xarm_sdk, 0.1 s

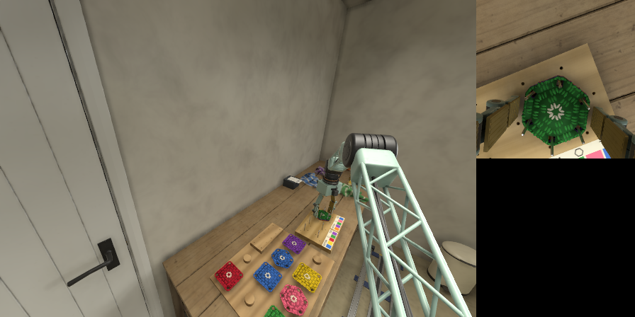R 965 -369 56, 0 0 -100, 29 -96 0, 112. Base. Camera 73 210 776, 94 0 -34, 0 -100 0
arm.set_servo_cartesian([964.6, -369.4, 56.4, -179.8, -0.2, 16.9])
arm.set_gripper_position(540)
base.move(0.0, 0.0, 0.0)

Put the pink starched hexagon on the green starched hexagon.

arm.set_servo_cartesian([964.6, -369.4, 64.4, -179.8, -0.2, 16.9])
